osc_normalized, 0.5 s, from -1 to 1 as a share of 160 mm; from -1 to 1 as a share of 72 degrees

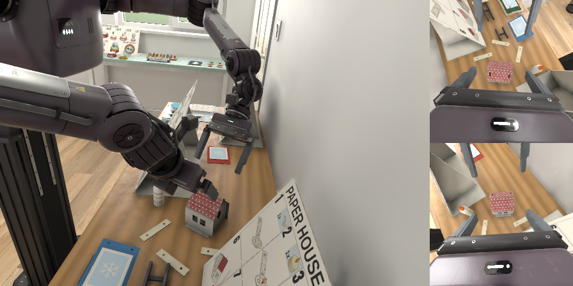R 455 -133 914, 22 60 -77, 94 -35 -1, 110. L 496 -19 918, -22 -60 -77, -94 34 0, 110. Base. Camera 567 -612 1280, -12 88 -46, 98 18 8

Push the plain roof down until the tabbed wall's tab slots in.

done
